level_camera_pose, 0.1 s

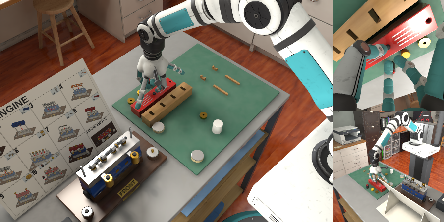R -38 864 808, 0 100 0, -73 0 69, 20, tips 0 -18 147, 112 -36 130, 10 15 147, -11 14 147, -113 -37 129. Base. Camera 951, 1 78 63, 100 -1 0
R490716452500600500427500569020t500500500i500500500m500500500r500500500l500500500 B500500500

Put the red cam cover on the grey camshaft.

R491717452i502499498l500500501
